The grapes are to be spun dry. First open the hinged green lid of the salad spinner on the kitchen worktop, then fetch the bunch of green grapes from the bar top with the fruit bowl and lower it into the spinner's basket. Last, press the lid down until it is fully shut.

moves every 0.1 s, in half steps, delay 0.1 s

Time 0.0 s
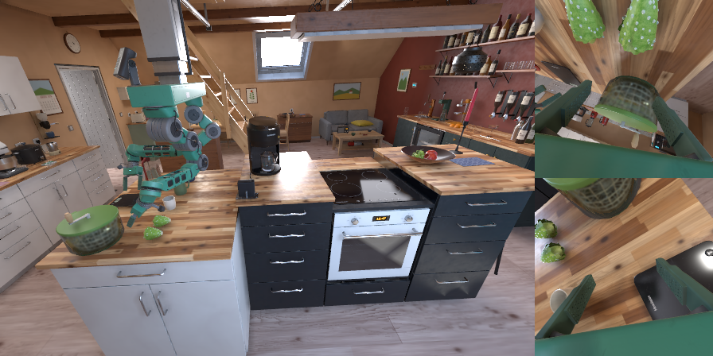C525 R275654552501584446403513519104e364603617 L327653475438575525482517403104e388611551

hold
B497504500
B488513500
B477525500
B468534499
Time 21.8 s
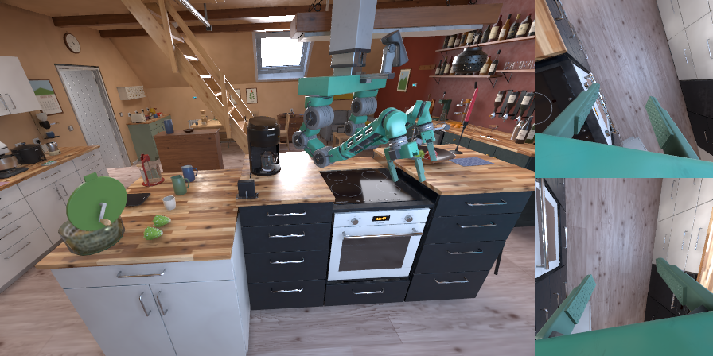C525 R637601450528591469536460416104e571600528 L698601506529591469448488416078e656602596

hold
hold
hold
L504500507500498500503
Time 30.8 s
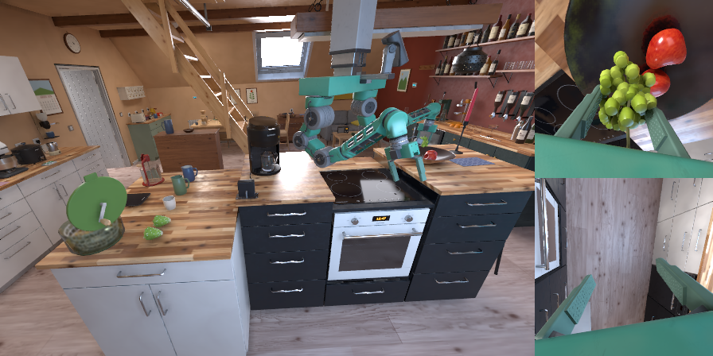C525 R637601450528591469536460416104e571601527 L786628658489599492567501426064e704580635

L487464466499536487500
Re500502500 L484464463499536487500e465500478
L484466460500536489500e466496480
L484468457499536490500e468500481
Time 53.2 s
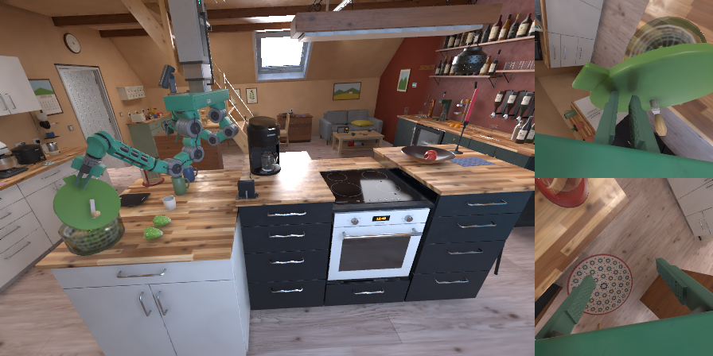C525 R277616722458591507419460543104e378615703 L269611471448581474579557521018e348616549

L416566531499496487500
L422574528500496486500
L432576524500496486500
L440584521500494486500
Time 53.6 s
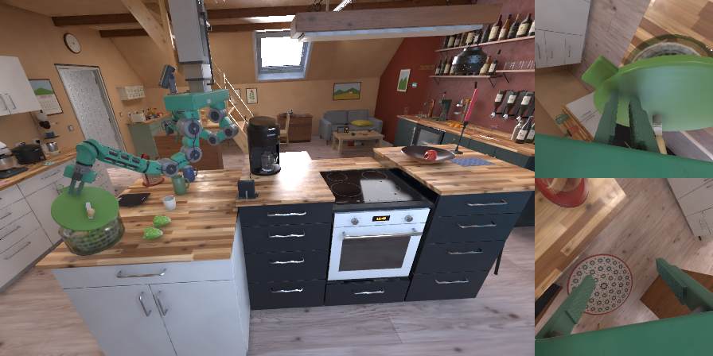C525 R277616722458591507419460543104e378615703 L252628477458587472584548524018e340617552

L450586517499494487500
L460588513500496489500
L472580511499498490500
L481568507500498492500
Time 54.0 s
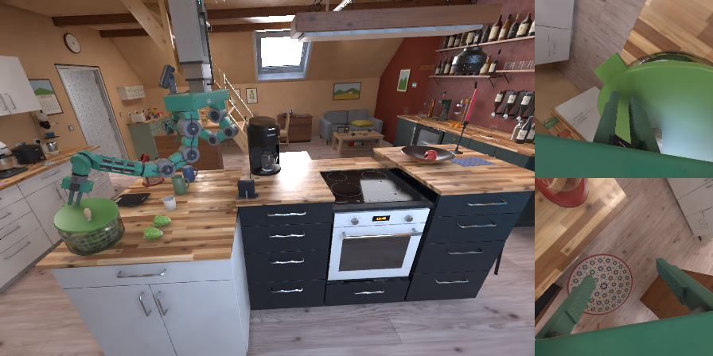C525 R277616722458591507419460543104e378615703 L245643480466589471587542526018e336619554

L490552504499498493500
L493536501499498496500
L496526501500498497500
L499520501
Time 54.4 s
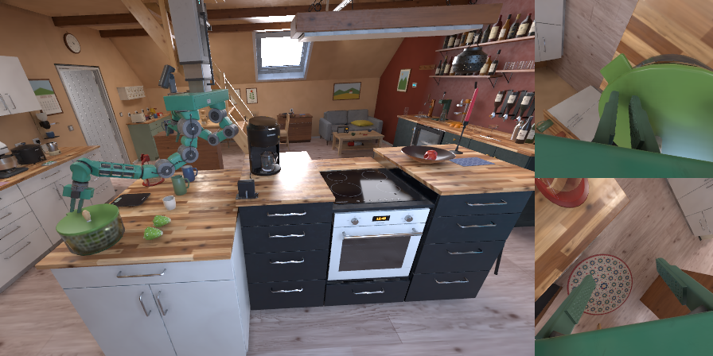C525 R277616722458591507419460543104e378615703 L243652480470591471588538528018e335620554

L500512500
L500508500
hold
hold
L501460501500500500540
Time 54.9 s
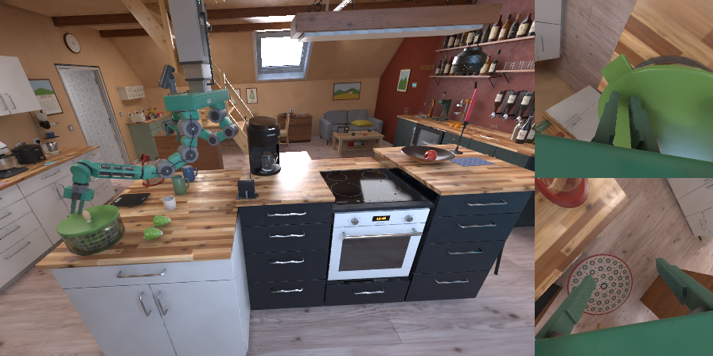C525 R277616722458591507419460543104e378615703 L243652480470591471588538528018e335620554

L504416504500500500540
L507382507499500501540
L512384513500500500540
L517388517500500500540
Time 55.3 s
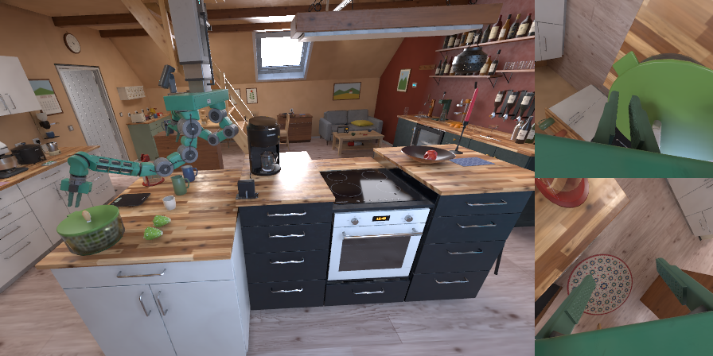C525 R277616722458591507419460543104e378615703 L245633482469590470588539527025e333614553

L515396516501500499540
L510430510501500499540
L504470504501500499540
L501502501500500500540
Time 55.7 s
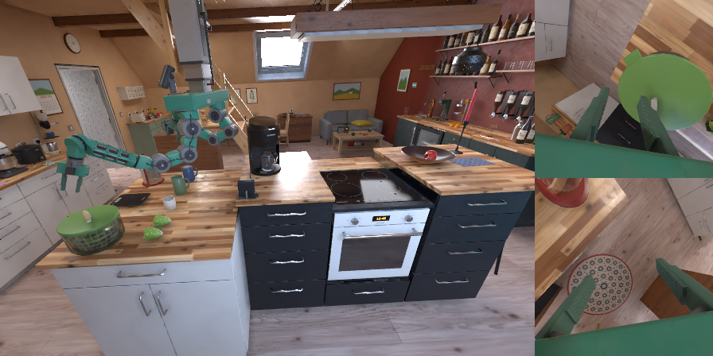C525 R277616722458591507419460543104e378615703 L247619484470591471588538528060e331609552

L500502500500500500540
L500500500500500500535
L500500500
hold
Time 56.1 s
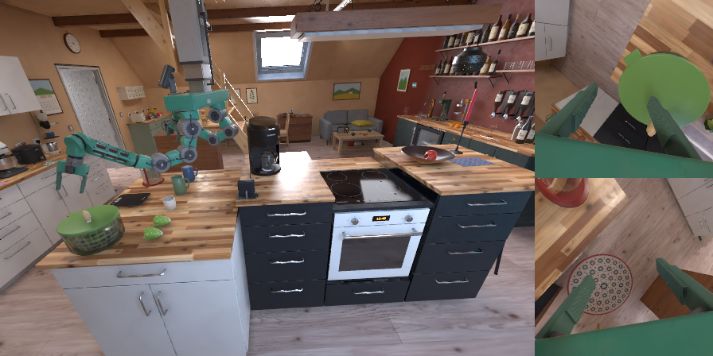C525 R277616722458591507419460543104e378615703 L247619484470591471588538528091e331609552

hold
hold
hold
hold
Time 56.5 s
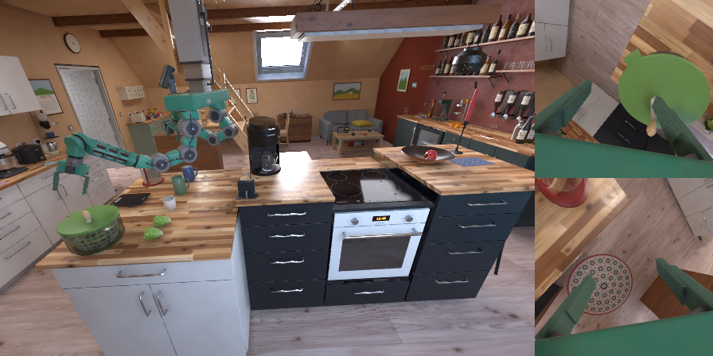C525 R277616722458591507419460543104e378615703 L247619484470591471588538528104e331609552

hold
hold
hold
hold
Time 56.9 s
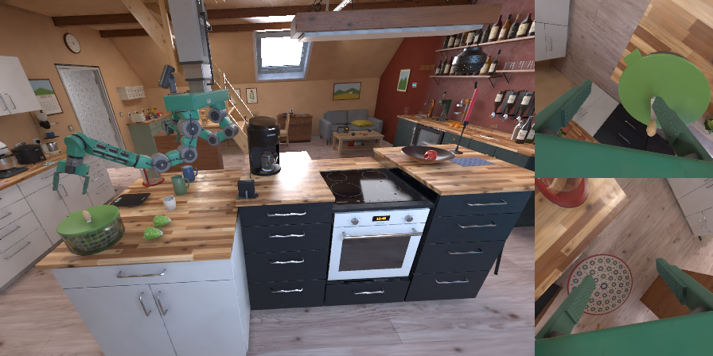C525 R277616722458591507419460543104e378615703 L247619484470591471588538528104e331609552

hold
hold
hold
hold
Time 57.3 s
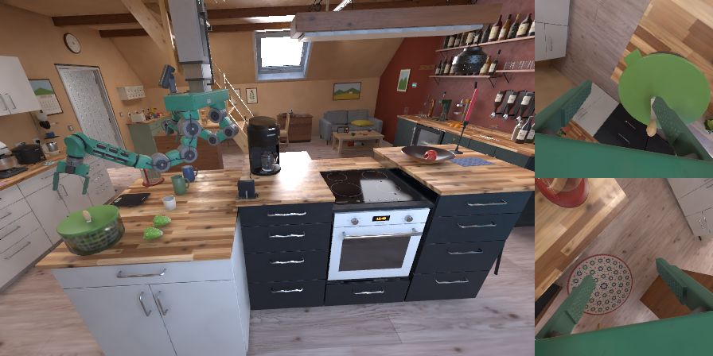C525 R277616722458591507419460543104e378615703 L247619484470591471588538528104e331609552

done
